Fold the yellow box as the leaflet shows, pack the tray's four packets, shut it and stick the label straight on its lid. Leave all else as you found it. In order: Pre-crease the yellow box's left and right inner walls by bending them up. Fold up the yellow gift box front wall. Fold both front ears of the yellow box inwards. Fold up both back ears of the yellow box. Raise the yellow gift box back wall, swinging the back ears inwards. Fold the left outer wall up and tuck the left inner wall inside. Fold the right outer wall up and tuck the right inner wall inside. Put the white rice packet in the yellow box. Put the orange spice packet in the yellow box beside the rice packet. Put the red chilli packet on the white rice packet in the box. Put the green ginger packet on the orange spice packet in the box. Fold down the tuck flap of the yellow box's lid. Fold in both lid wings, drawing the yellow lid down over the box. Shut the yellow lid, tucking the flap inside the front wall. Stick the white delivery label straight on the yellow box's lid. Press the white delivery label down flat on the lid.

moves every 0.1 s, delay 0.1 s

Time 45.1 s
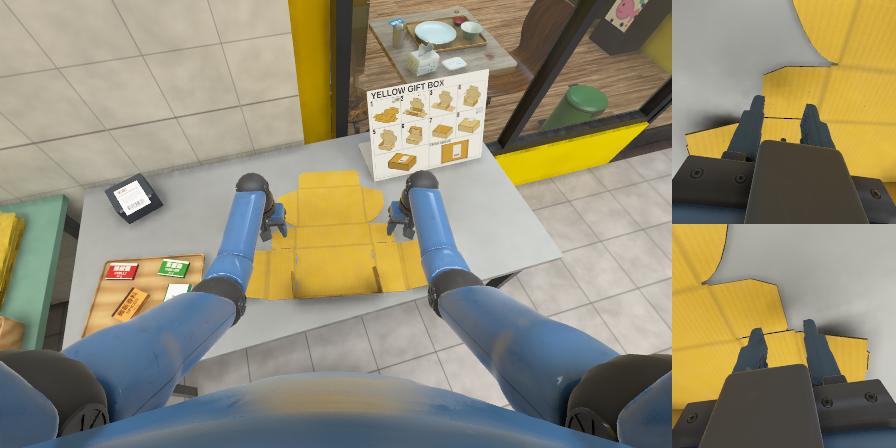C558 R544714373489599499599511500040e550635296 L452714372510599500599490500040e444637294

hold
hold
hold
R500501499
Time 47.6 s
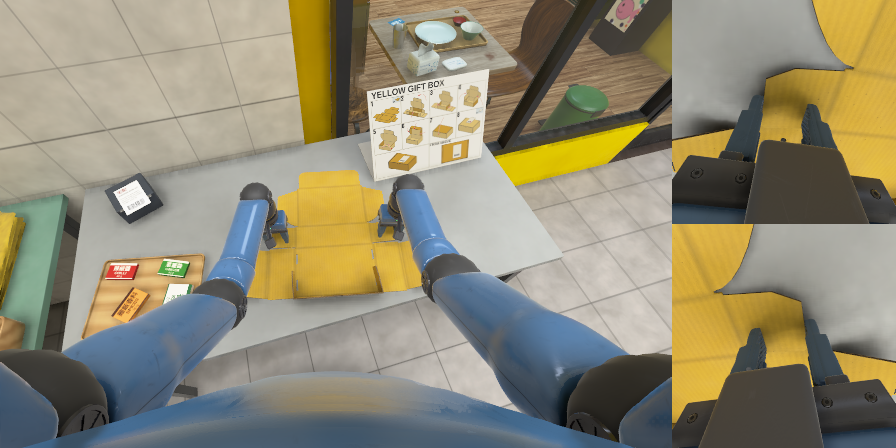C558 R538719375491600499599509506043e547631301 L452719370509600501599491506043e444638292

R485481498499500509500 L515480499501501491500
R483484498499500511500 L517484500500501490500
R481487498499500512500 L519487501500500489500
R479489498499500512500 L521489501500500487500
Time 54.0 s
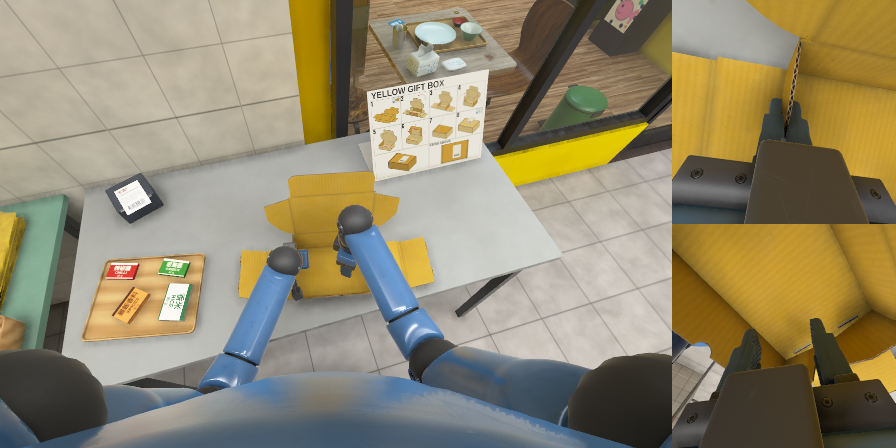C558 R508702342500600501535500594053e540647269 L466715352497589546600500507007e444650251

R533488494500478500500
R538496494500479500500
R539501495499480500500
R526502498499486499500
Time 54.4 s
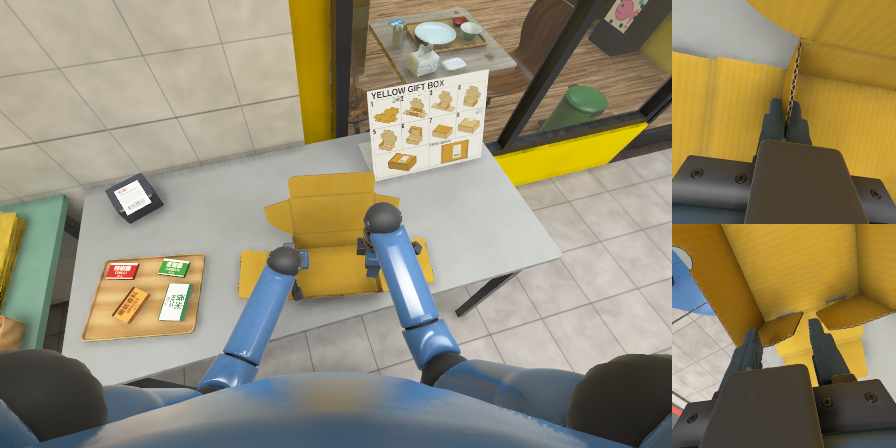C558 R523698339500600500502500600050e545648263 L466715352497589546600500507007e444650251

R509501501500495499500
hold
R499500500
R499500500
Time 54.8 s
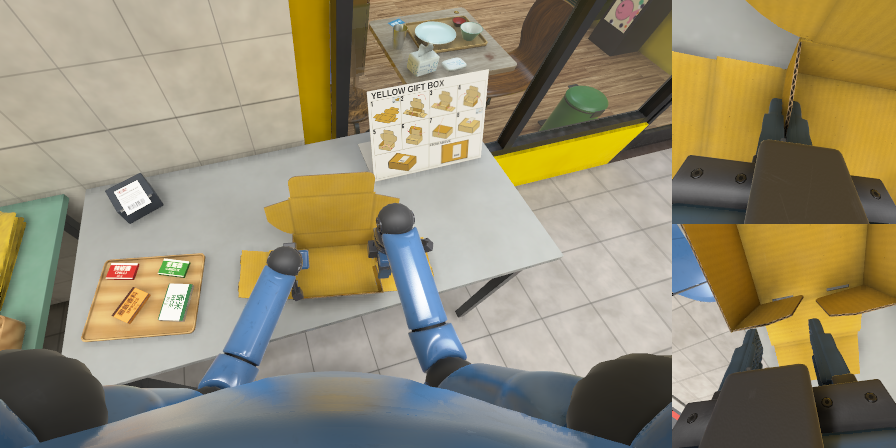C558 R528698338500600500493500600050e547649261 L467715352497589546600500507007e444650250

R497504500 L500508497
R494509501 L500511495
R493509504 L500511495
R495508508
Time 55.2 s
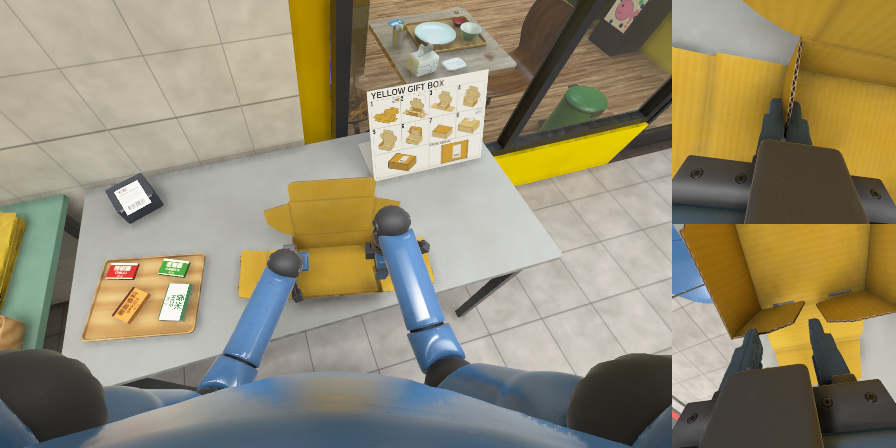C558 R526700338500600500494500600050e546649262 L466716351497589546600500507007e443650250

R498506511
R501505513
R503506512499500500500
R504507512
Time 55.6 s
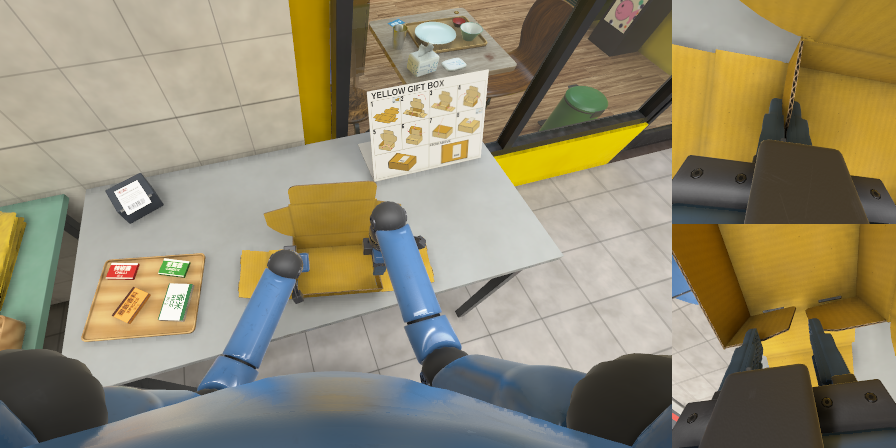C558 R525703343500600500494500600050e546648266 L467716351497589546600500507007e443650250

R503508512499500500500
R502509511499500500500
R502512509
R501514506
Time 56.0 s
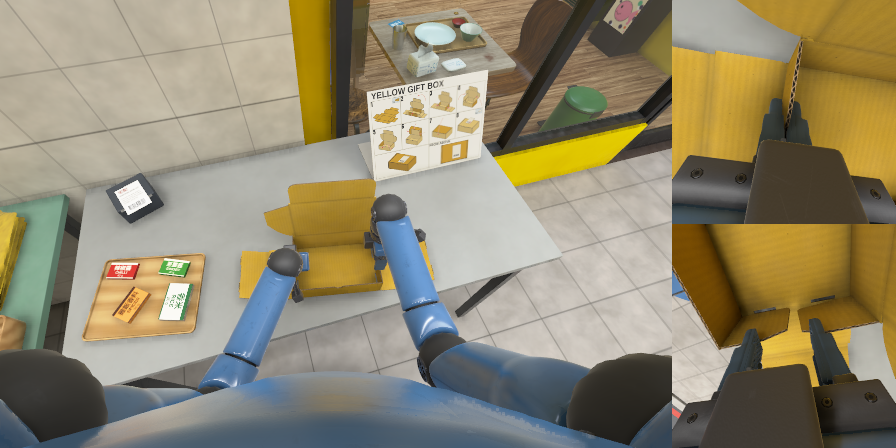C558 R527704348500600497494503600052e545646272 L467716352497590544600500507007e444650251

R501514504
hold
hold
hold
L501502503
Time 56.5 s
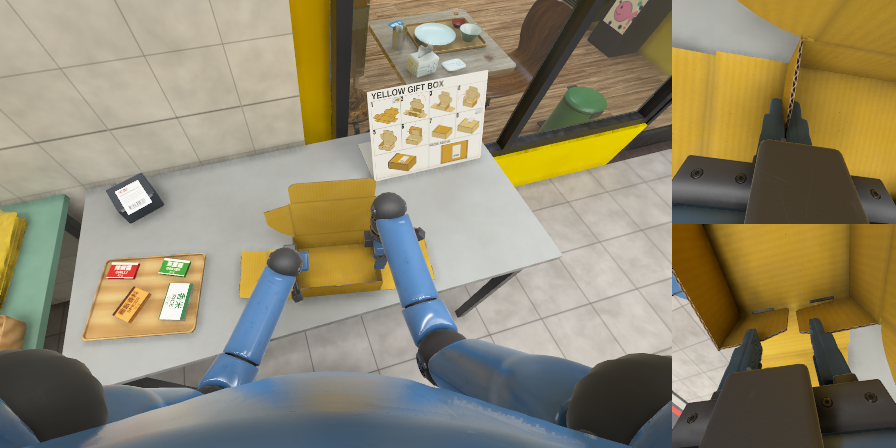C558 R527705348501600496494504600052e545646274 L467716352497589545600500506007e444650252

hold
hold
hold
L501502503500500500500
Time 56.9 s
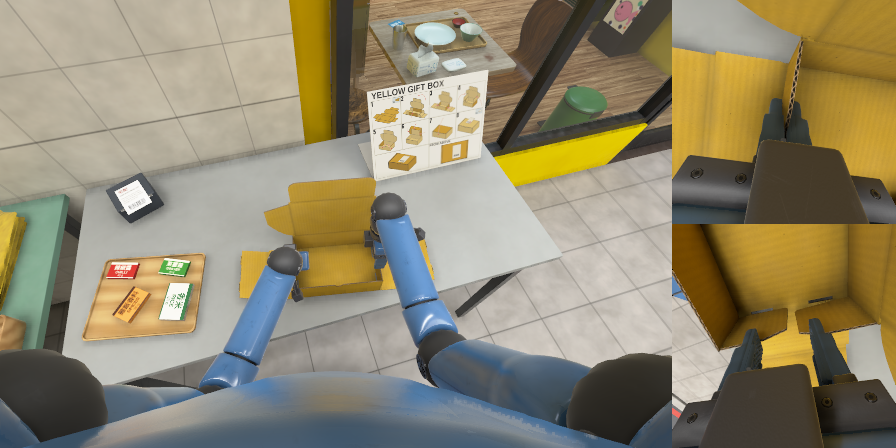C558 R527705349501600497494503600051e545646273 L467716352497590544600500506007e444650252

hold
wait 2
L501502502500500500524
hold
hold
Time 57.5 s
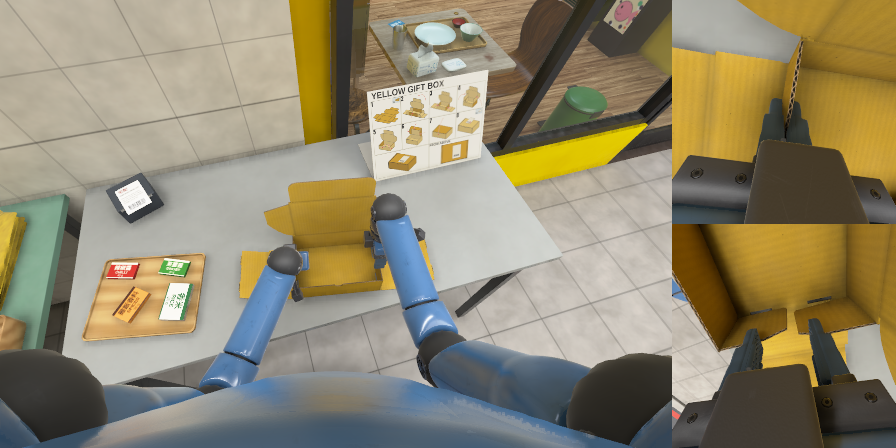C558 R527705349501600498494502600050e545646273 L467716352497590544600500506007e444650252

hold
hold
hold
L500498501
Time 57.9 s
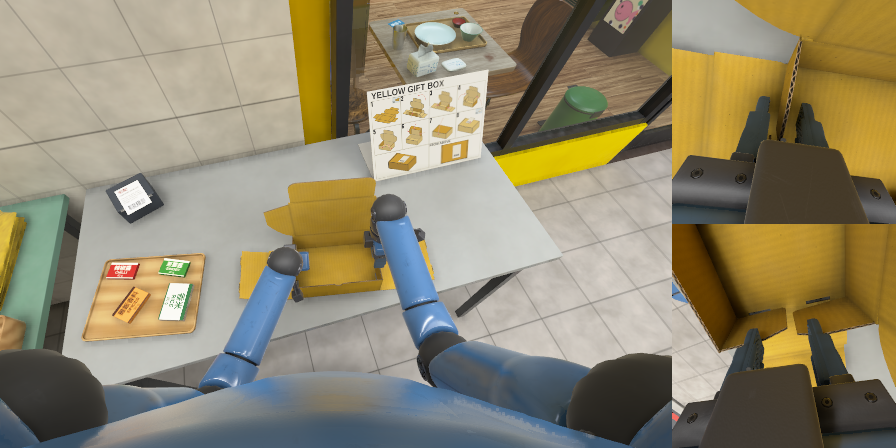C558 R527705349500600499494501600048e545646272 L467716352497590544600500506031e444650252

L501486493
L500473484500500500530
L493468483497500500500
L484469486494500500500
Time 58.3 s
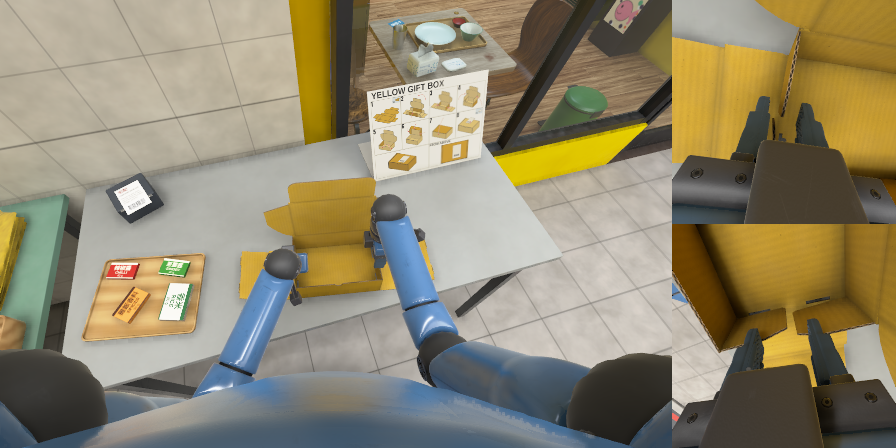C558 R527705349500600499494501600048e545646272 L466708346498590544600500506031e442650247

L472476492490500500500
L461484495486499500500
L456490498486499499500
L455495499487500499500
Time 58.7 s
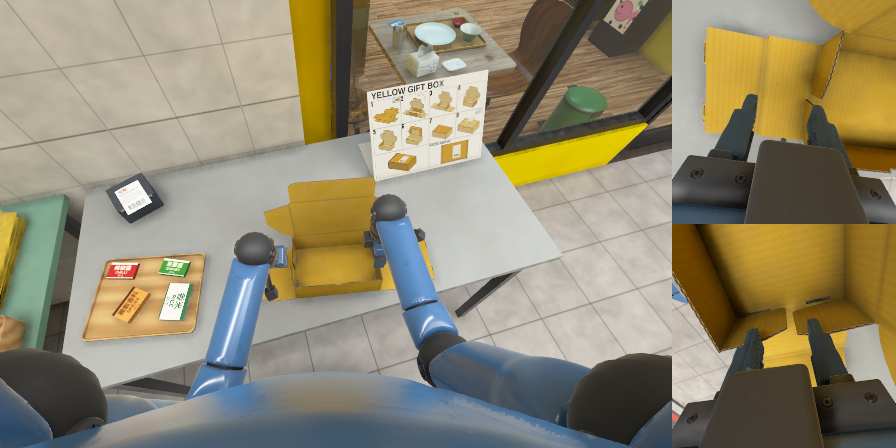C558 R527705349500600499494501600048e545646272 L452698342498596529600500507060e442650246

L454501500489500500500
L453505501490500500500
L453506501490500500500
L453507501491500500500
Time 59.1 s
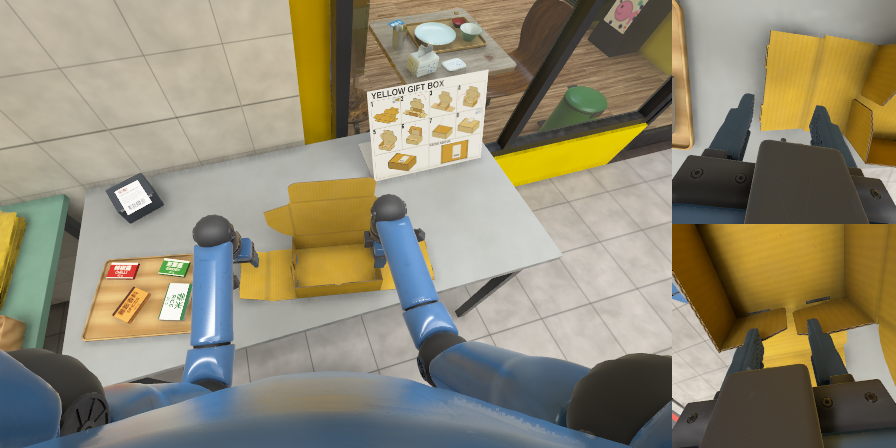C558 R527705349500600499494501600048e545646272 L432698341500599513600499507061e442650254

L453507501491500500500
L457506500491500500500
L474504501
L492502502
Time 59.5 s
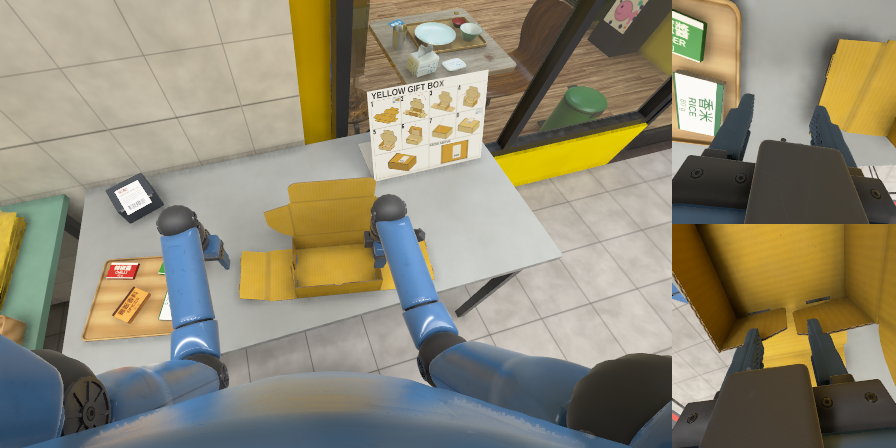C558 R527705349501600499494501600048e545646272 L412700340501600501600499506061e438648265

hold
L501500502
L500504502
L501521502499499500500
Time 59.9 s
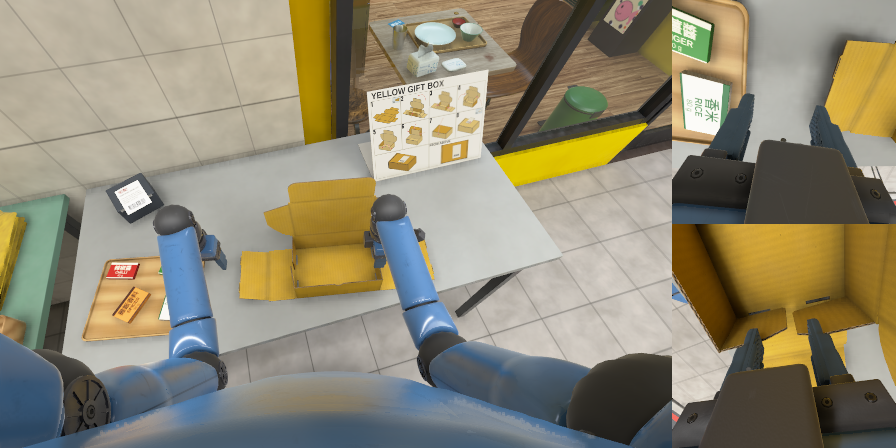C558 R527705349500600499494501600048e545646272 L412700340500600501600500506061e437648265

L503538501499498501500
L504545500499498501500
L504542500
L506526502500499500500
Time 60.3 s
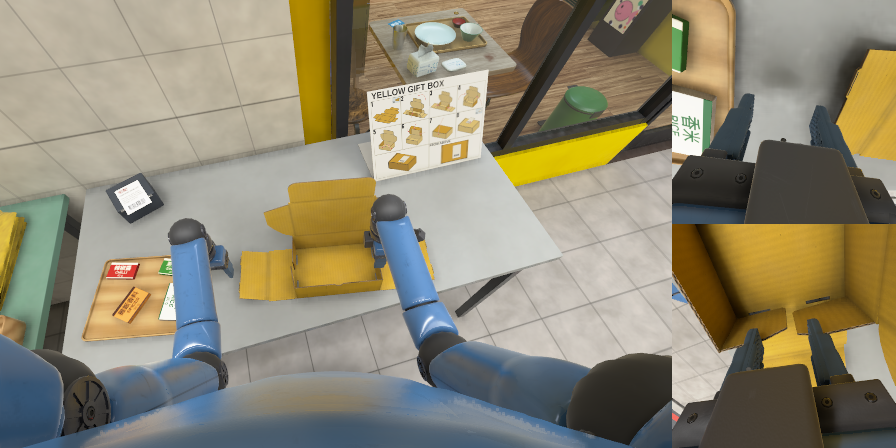C558 R527705349500600499494501600048e545646272 L413716340500600499600501509061e438648265

L509509503
L512500503
L514497503
L514491503
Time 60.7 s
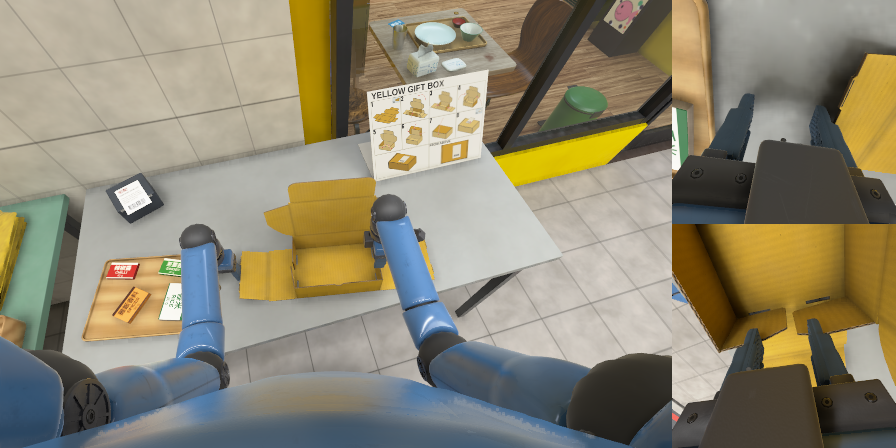C558 R527705349500600499494501600048e545646272 L417720340499600500600501509061e438648265

L514484503
L521476504500500500500
L528470504502500500500
L531469505507500501500
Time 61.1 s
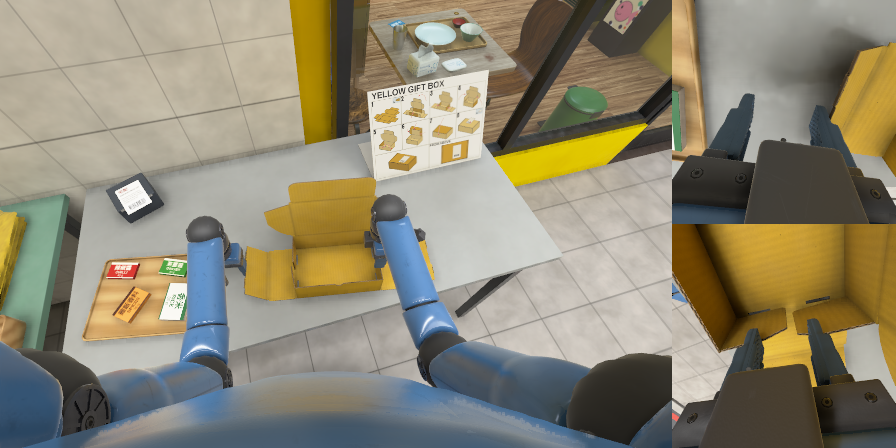C558 R527705349501600499494501600048e545646272 L425711341499600501600501510060e440649263

L533471505510500501500
L537475505509501500500
L539480506507501500500
L542486507504500500500
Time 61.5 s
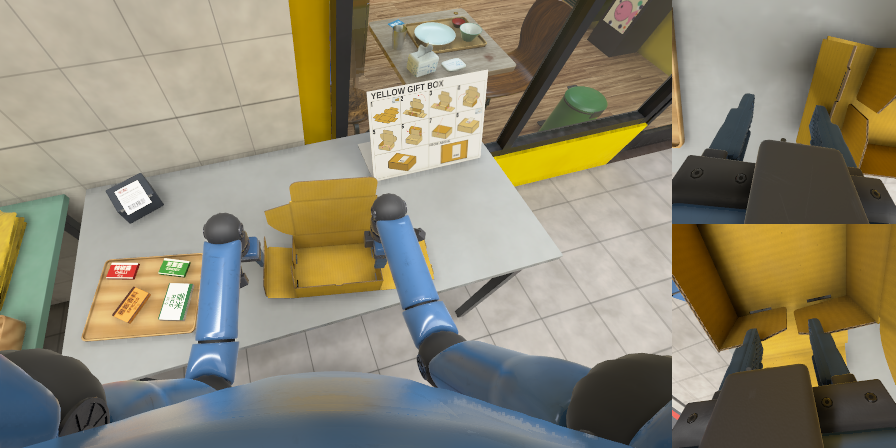C558 R527705349501600498494502600050e545646273 L440698343498599515600501509060e443650256

L543492507501500500534
L543498507501500499500
L542505507502500499500
L535512509505500500500
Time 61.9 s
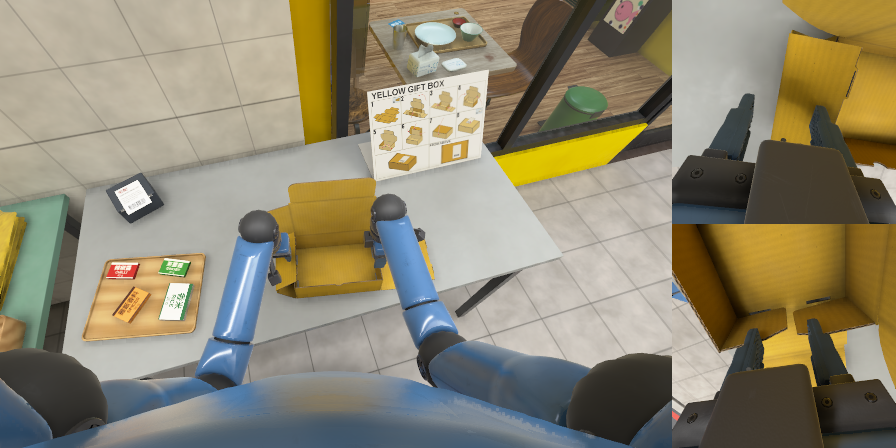C558 R527705349501600498494502600048e545646273 L459695344497598518600501510064e444650256

L525517511508500500500
L516522512509500501500
R501511500 L509526514510500501460
R501507500 L502528514511500501460
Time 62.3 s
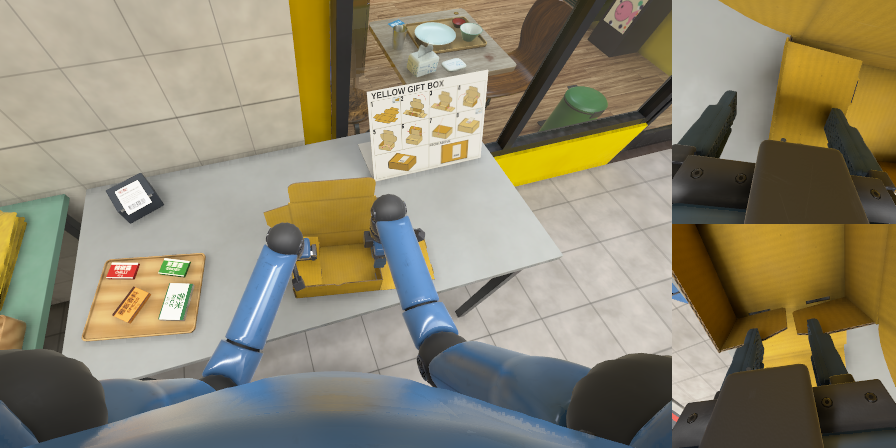C558 R527705349500600499494501600048e545646273 L469704349496595532600501510094e445650255

R501504500 L497529513511500502460
R501504500 L494528512509501504500
L492525509507501505460
L495515505504500503460
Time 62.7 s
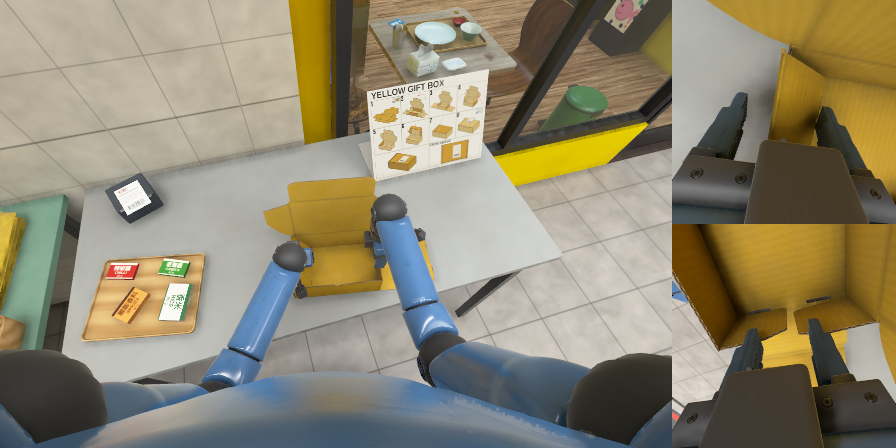C558 R527704348500600499494502600050e545646271 L467715352493590544600504509066e444650253

L498506501501500501460
L498502500499500501464
hold
hold
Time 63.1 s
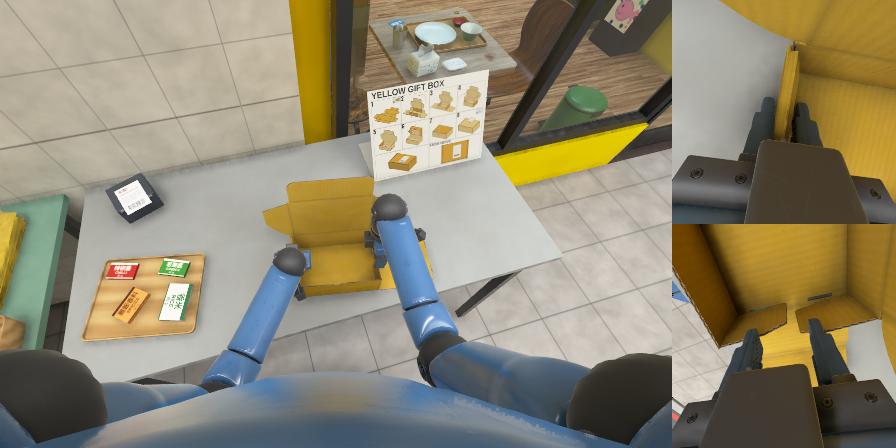C558 R527704348500600498494502600050e545646272 L467717353493589546600504509017e445650253

L500502501
L500506501
L500510501
L499514501
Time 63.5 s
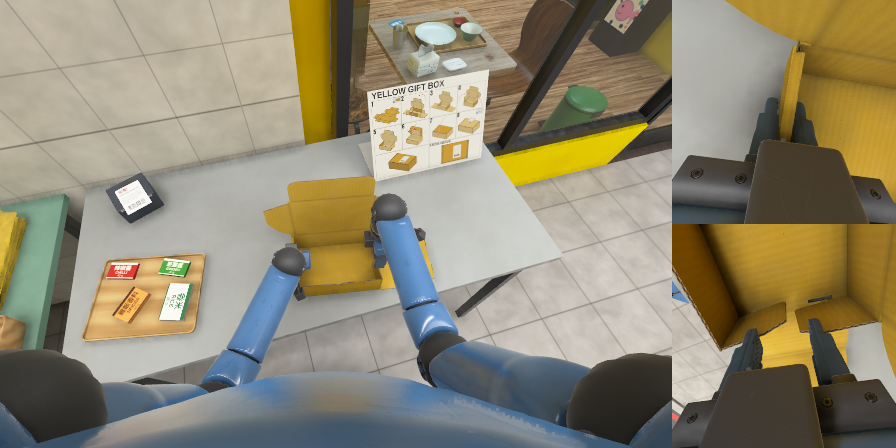C558 R527705349500600499494501600050e545646272 L466717354493588546600503509015e444650253

L499518500
L498520500
L498522500
L498522500
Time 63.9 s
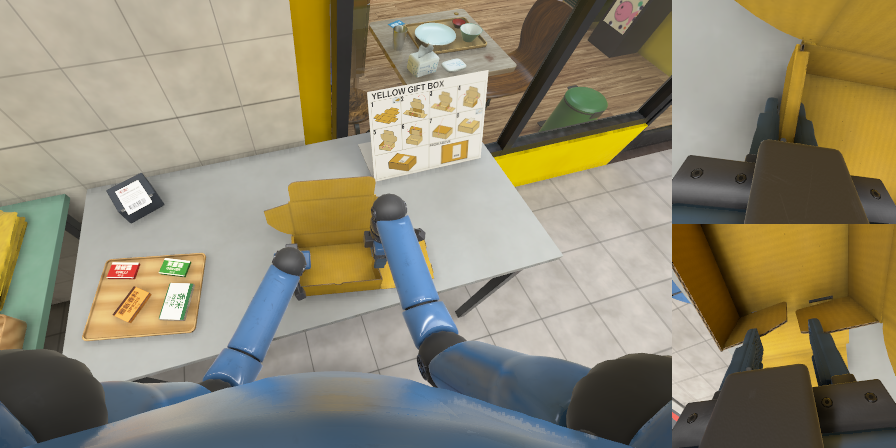C558 R527705349500600498494502600050e545646273 L466719354493589546600503509015e445650255

L498521500500500502510
L498520500501500502504
hold
hold
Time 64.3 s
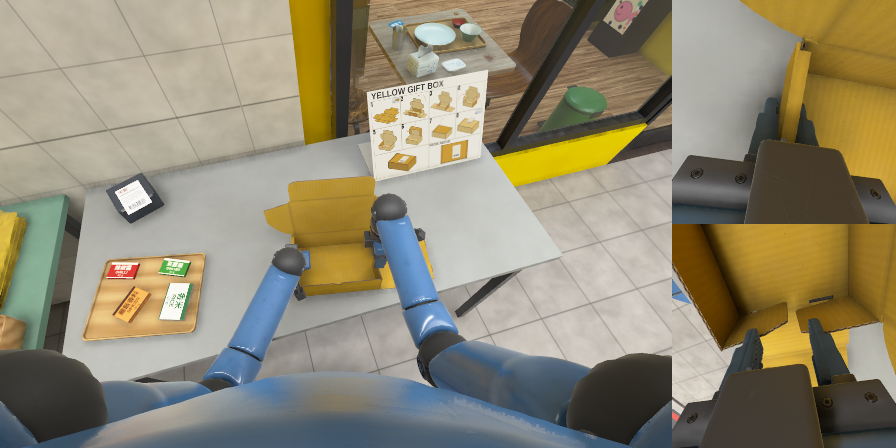C558 R527705349500600498494502600050e545646273 L466720354494589545600502509023e445650255

L498518501
hold
hold
hold
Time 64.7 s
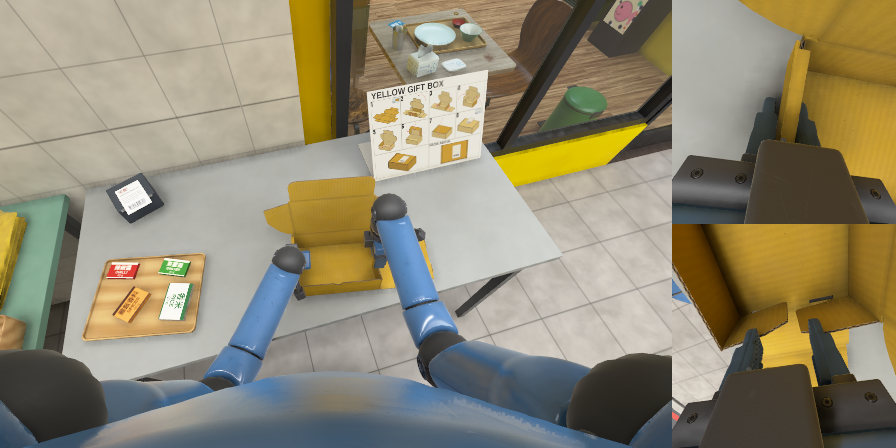C558 R527705349500600498494502600050e545646273 L466720354494590543600503509019e445650256

hold
hold
R499501501 L498513502503499503481
R500496501500500500510 L499509502
R509483502500505500500 L500508502
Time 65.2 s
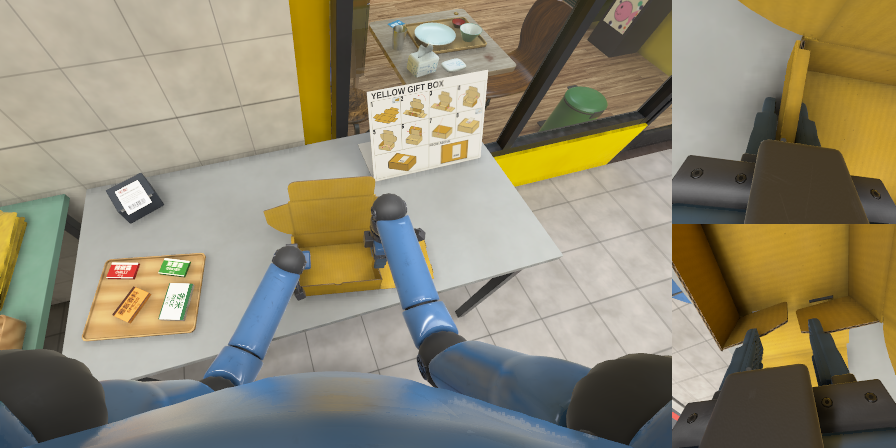C558 R526704349500600498494502600050e545646273 L466720354493590543600504509019e445650255

R519473504500511500500 L500508502
R527483504500518500500
R531497505500524500500
R532504505500527499500 L498509501503500503500
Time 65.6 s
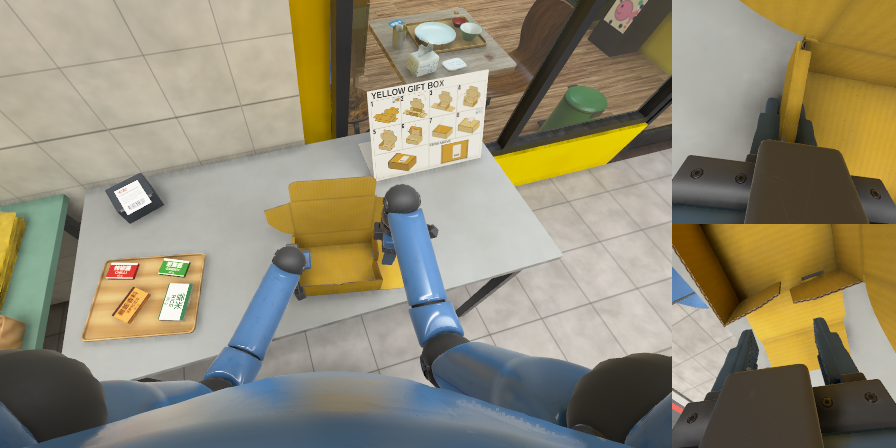C558 R534696349500600499510501599060e547646272 L467719353494590544600503509014e445650254

R532505505500527499500
R532504505500526500500
R532503505500526500500
R532503505500527499500
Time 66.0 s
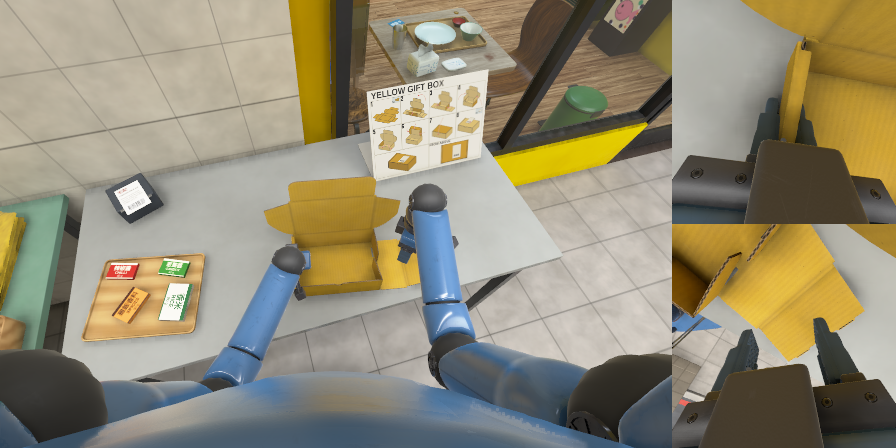C558 R548697350499600499549501587060e550646272 L466719353494590544600502509014e445650254

R532504505500527499500
R532504505500526499500
R532504505500526500500
R532504505500526500500
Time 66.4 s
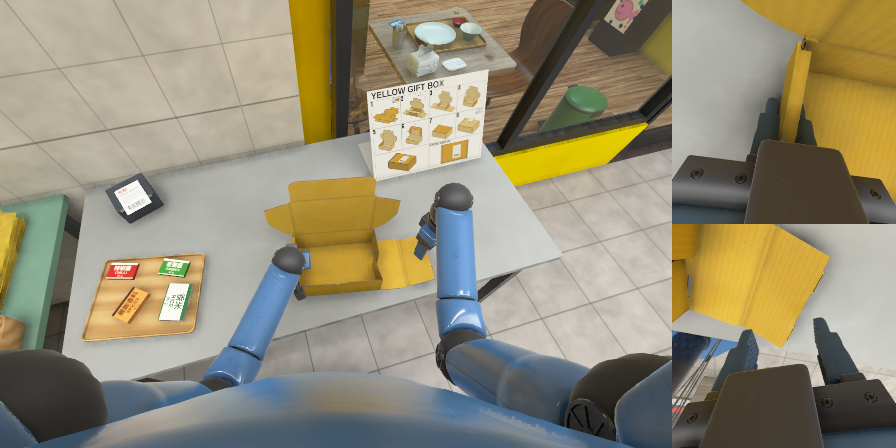C558 R562699352500600499581501559060e553646273 L466719353494590544600502509014e445650254

R532504505500526499500
R531503505500526499500
R529503504500525499500
R518502504500515499500
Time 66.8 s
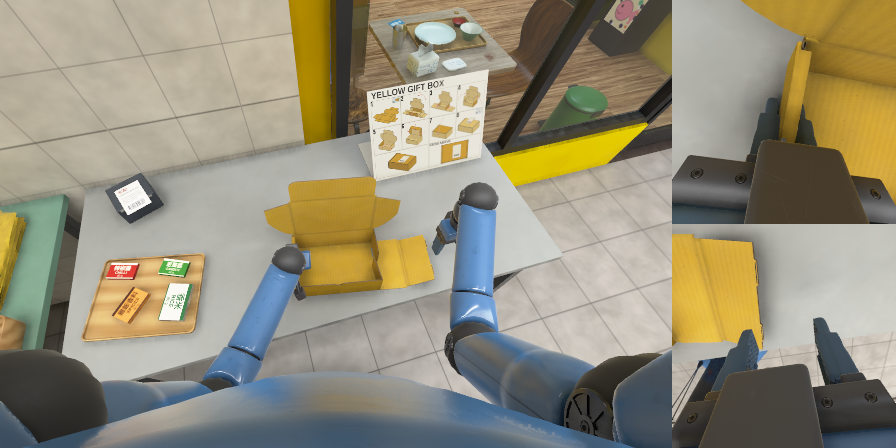C558 R577700353500600500598500522060e558645276 L466719353494590544600502509014e445650254

hold
R500501501500500500500
hold
R499505501
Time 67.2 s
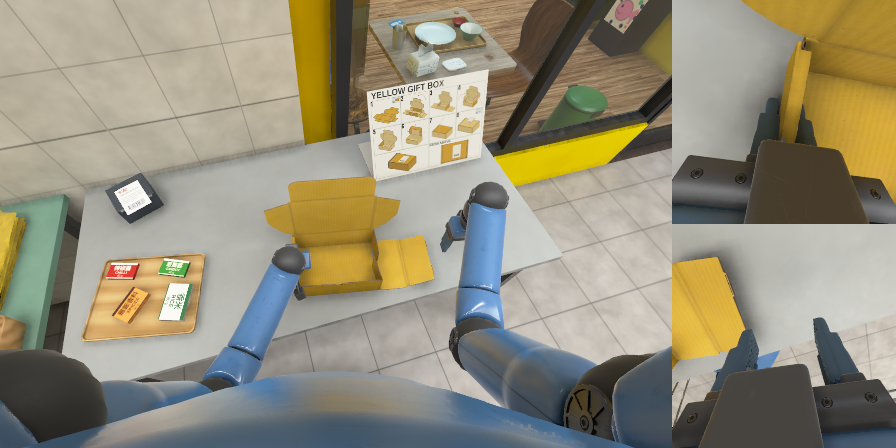C558 R581700354500600500600500509060e559644278 L466719353494590544600502509014e445650254

R499521502
R499538504
R499544505
R498542504
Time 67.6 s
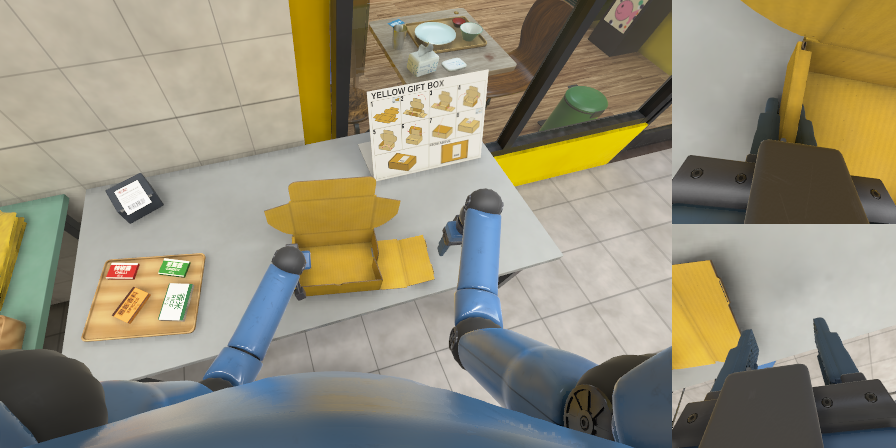C558 R581709354500600500600500509060e559644278 L466719353494590544600502509014e445650254

R495526502
R491509501
R488501500
R487497500
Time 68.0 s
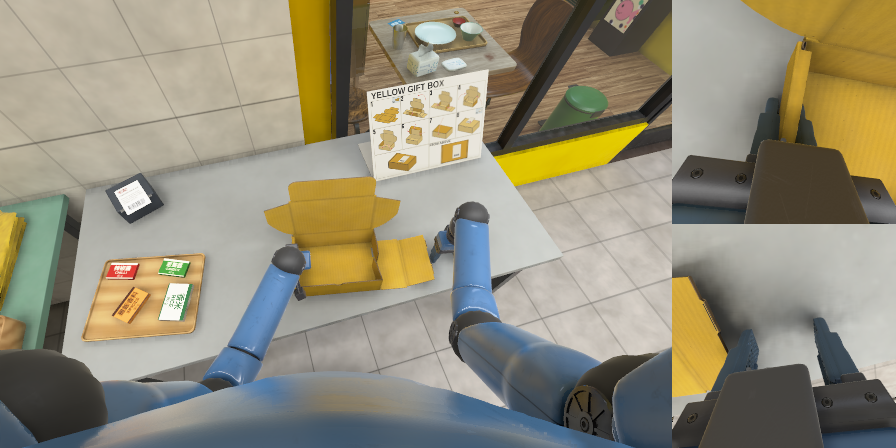C558 R579721355500600500600500509060e559643280 L466719353494590544600502509014e445650254

R487490500
R486483501
R480476500501501501500
R473471499503501501500
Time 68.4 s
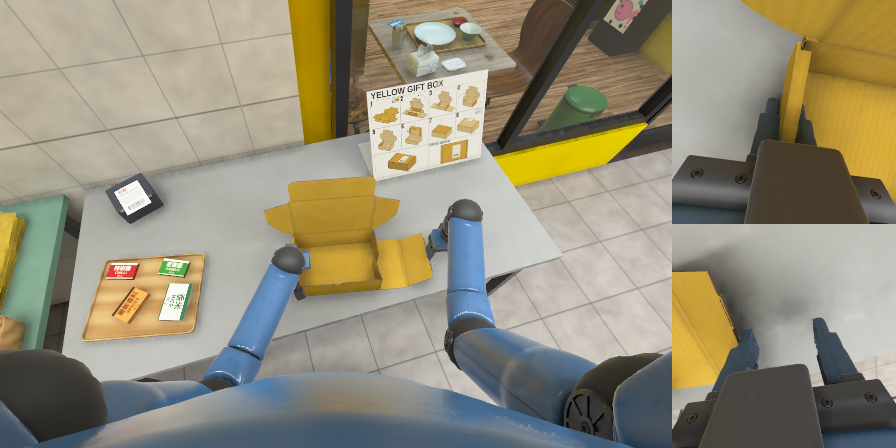C558 R573716354500600500600500509059e557644278 L466719354494590544600502509014e444650254

R469469499507500501500
R467470499510500501500
R464475498509500501500
R461480497507500501500
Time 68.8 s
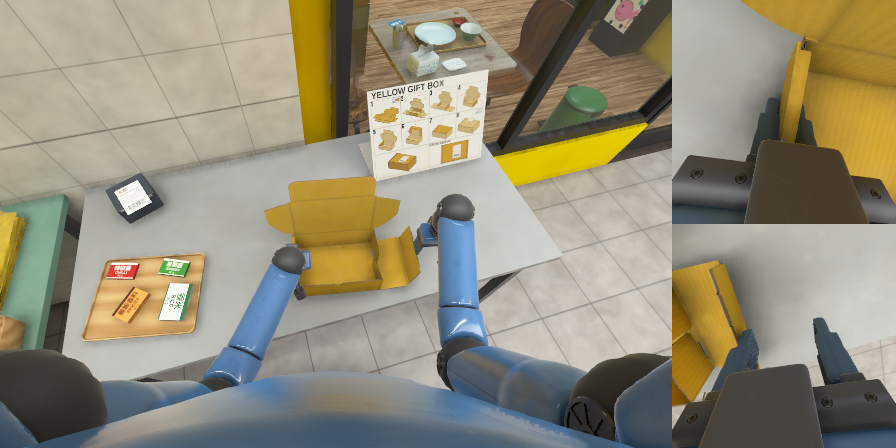C558 R561702353499599511600500508059e553647268 L466719353494590544600502509014e445650254

R458485497504500501500
R456491497501500501535
R456498498501499501500
R457505499502499501500
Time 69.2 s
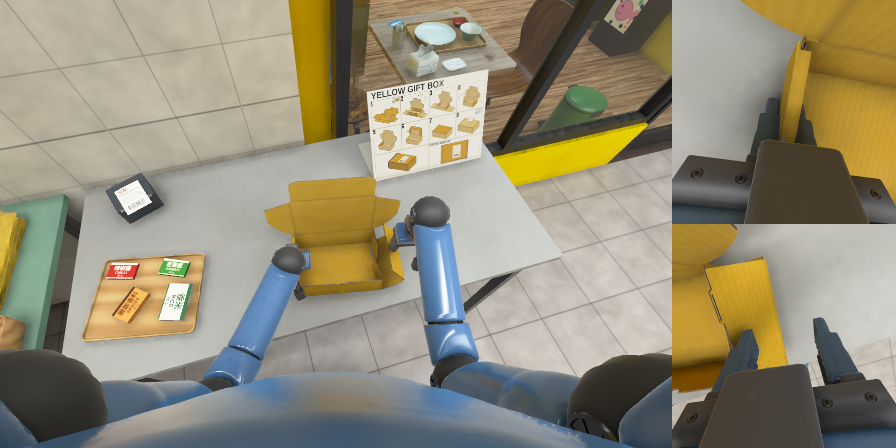C558 R543695352499598518600500508059e549649263 L466719353494590544600502509014e445650254

R465511502505500501500
R475517505508500501500
R483522509509500501500
R489525512511500501460
